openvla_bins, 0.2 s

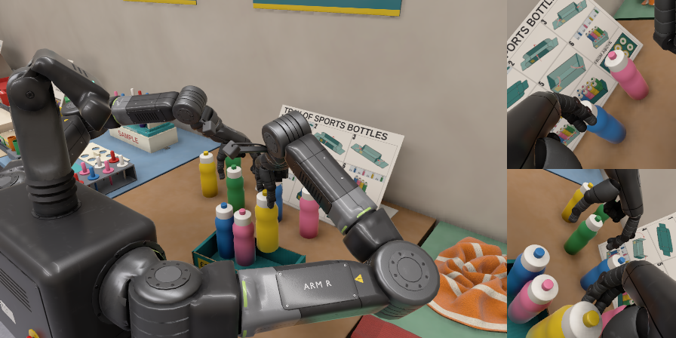R 33 63 891, 4 88 47, -20 -46 87, 34, tips 15 21 124, 24 71 126, 6 68 125, -10 43 56, -22 42 51. L -41 6 1039, 4 88 47, -94 19 -29, 73, tips 15 -3 124, 24 -90 125, 7 -91 126, -10 -39 64, -22 -40 58. Base. Camera 699, -4 -88 -48

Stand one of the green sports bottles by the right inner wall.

126 129 128 128 128 128 51 128 127 129 128 129 128 128 128 128 128 128 128 128 128 128 124 112 161 129 122 125 193 128 128 128 128 128 128 128 128 128 128 127 129 128 128 129 128 128 128
